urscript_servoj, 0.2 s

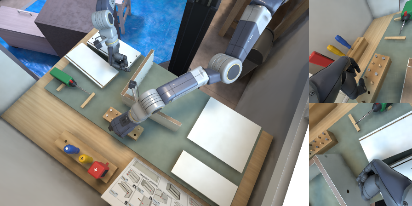R joints 97 51 -109 109 67 -67 93, 376 -197 100, 4 86 -50, 33 -49 -81, 0, tips 21 44 80, 18 47 124, 6 44 74, -10 40 66, -22 39 60. L joints -12 58 -43 38 39 -51 -7, 635 -100 99, 0 0 -100, -74 68 0, 10, tips 17 -29 107, 18 -64 107, 6 -43 74, -10 -40 66, -21 -39 59. Torso joints 681. Base. Camera 762 39 840, -35 -7 -93, -38 92 7
servoj([1.6967, 0.8911, -1.9029, 1.8944, 1.1644, -1.1669, 1.6265]) # right
rq_move(255) # right
set_thumb([0.021, 0.044, 0.080]) # right
set_index([0.018, 0.047, 0.124]) # right
set_middle([0.006, 0.044, 0.074]) # right
set_ring([-0.010, 0.040, 0.066]) # right
set_little([-0.022, 0.039, 0.060]) # right
servoj([-0.2180, 1.0210, -0.7592, 0.6573, 0.6872, -0.8967, -0.1152]) # left
rq_move(229) # left
set_thumb([0.017, -0.029, 0.107]) # left
set_index([0.018, -0.064, 0.107]) # left
set_middle([0.006, -0.043, 0.074]) # left
set_ring([-0.010, -0.040, 0.066]) # left
set_little([-0.021, -0.039, 0.059]) # left
set_torso([0.681])
set_base([0.000, 0.000, 0.0000])

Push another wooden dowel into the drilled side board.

servoj([1.7178, 0.8309, -1.9974, 1.9141, 1.0463, -1.1280, 1.7602]) # right
set_index([0.018, 0.048, 0.125]) # right
set_ring([-0.011, 0.040, 0.067]) # right
servoj([-0.2181, 1.0220, -0.7592, 0.6577, 0.6868, -0.8981, -0.1142]) # left
set_thumb([0.018, -0.029, 0.106]) # left
set_little([-0.021, -0.040, 0.059]) # left
set_base([0.000, 0.000, -0.0001])
